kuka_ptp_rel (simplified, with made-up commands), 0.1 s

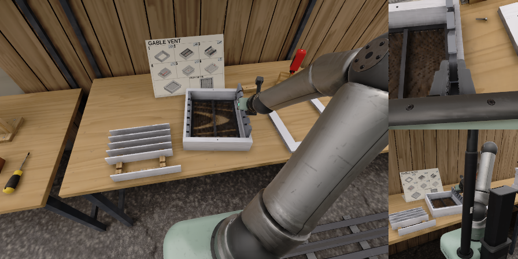R joints 59 27 39 127 14 -12 -34, 554 -192 132, 69 -11 -71, -18 -98 -1, 11. Torso joints 511. Base. Camera 7 138 696, 62 -10 -78, -17 -99 0

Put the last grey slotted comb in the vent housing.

PTP_REL {A1 -0.19, A2 1.05, A3 -0.23, A4 0.22, A5 -0.39, A6 -1.13, A7 -0.12}
GRIP(0.1)
